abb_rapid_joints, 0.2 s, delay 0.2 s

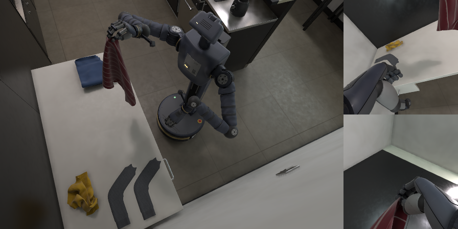R joints 101 56 -61 125 5 -64 68, 540 -201 1520, 100 0 -9, 9 9 99, 0, tips 12 53 118, 24 55 125, 3 60 126, -13 52 122, -27 54 109. L joints 41 51 -45 142 39 -90 66, 427 144 1022, 5 -17 -99, -99 8 -6, 59, tips 15 -10 124, 21 -84 125, 4 -84 125, -12 -85 122, -27 -87 110. Torso joints 741. Base. Camera 895 432 2252, -36 -23 -90, -71 69 11
T_ROB_R: MoveAbsJ [101.5,56.3,-61.2,125.3,5.4,-63.9,68.3], vmax, fine, tool0;
T_ROB_R: g_MoveTo 0.0;
T_ROB_R: Set_thumb [11.9,53.1,118.5];
T_ROB_R: Set_index [23.6,55.1,125.0];
T_ROB_R: Set_middle [3.2,60.3,126.1];
T_ROB_R: Set_ring [-12.8,51.6,122.0];
T_ROB_R: Set_little [-27.3,54.1,109.2];
T_ROB_L: MoveAbsJ [41.4,51.0,-45.4,141.5,39.1,-89.5,66.2], vmax, fine, tool0;
T_ROB_L: g_MoveTo 59.3;
T_ROB_L: Set_thumb [15.1,-9.7,124.1];
T_ROB_L: Set_index [21.3,-84.0,125.4];
T_ROB_L: Set_middle [4.0,-83.9,125.1];
T_ROB_L: Set_ring [-12.5,-84.7,121.8];
T_ROB_L: Set_little [-27.1,-86.9,109.6];
Set_torso [740.9];
Set_base [0.0,0.0,0.0];

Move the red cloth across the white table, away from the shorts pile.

T_ROB_R: MoveAbsJ [97.4,59.0,-60.3,118.9,2.6,-54.6,70.6], vmax, fine, tool0;
T_ROB_R: Set_thumb [20.0,78.1,101.9];
T_ROB_R: Set_index [19.1,34.1,114.7];
T_ROB_R: Set_middle [4.8,46.4,119.3];
T_ROB_R: Set_ring [-12.7,51.5,122.0];
T_ROB_R: Set_little [-27.2,54.1,109.2];
T_ROB_L: MoveAbsJ [41.6,51.5,-44.8,140.1,40.0,-88.3,65.1], vmax, fine, tool0;
T_ROB_L: g_MoveTo 59.6;
T_ROB_L: Set_thumb [15.2,-9.4,124.1];
T_ROB_L: Set_index [21.3,-84.2,125.4];
T_ROB_L: Set_middle [4.0,-84.1,125.1];
T_ROB_L: Set_ring [-12.5,-84.8,121.8];
